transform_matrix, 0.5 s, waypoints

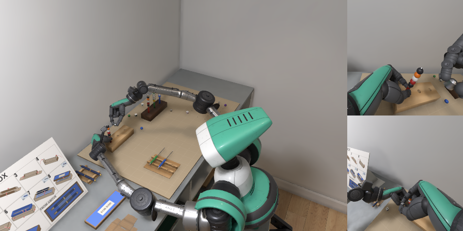R 698 -98 191, -6 58 -81, 100 10 0, 1, tips 16 34 124, 16 56 125, 7 44 66, -10 42 58, -22 41 53. L 752 -99 77, -15 -84 -52, -98 18 0, 0, tips 15 -35 125, 16 -55 126, 7 -45 63, -10 -43 56, -22 -41 51. Base. Camera 10 905 1092, 29 -76 -58, -93 -36 1
right matrix: -0.081 0.995 -0.056 0.698 0.805 0.098 0.585 -0.098 0.587 0.002 -0.809 0.191; gripper: 0.001; thumb: 0.016 0.034 0.124; index: 0.016 0.056 0.125; middle: 0.007 0.044 0.066; ring: -0.010 0.042 0.058; little: -0.022 0.041 0.053
left matrix: -0.090 -0.984 -0.151 0.752 -0.515 0.176 -0.839 -0.099 0.853 0.002 -0.523 0.077; gripper: 0.000; thumb: 0.015 -0.035 0.125; index: 0.016 -0.055 0.126; middle: 0.007 -0.045 0.063; ring: -0.010 -0.043 0.056; little: -0.022 -0.041 0.051
base: 0.000 0.000 0.000

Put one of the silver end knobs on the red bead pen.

right matrix: 0.002 1.000 0.001 0.749 0.811 -0.002 0.584 -0.130 0.584 -0.001 -0.811 0.194; gripper: 0.000; thumb: 0.017 0.045 0.121; index: 0.018 0.044 0.121; middle: 0.007 0.045 0.064; ring: -0.010 0.043 0.056; little: -0.022 0.042 0.051
left matrix: -0.090 -0.984 -0.151 0.752 -0.515 0.175 -0.839 -0.099 0.853 0.002 -0.522 0.076; thumb: 0.016 -0.049 0.121; index: 0.018 -0.043 0.121; ring: -0.010 -0.042 0.056; little: -0.021 -0.041 0.051
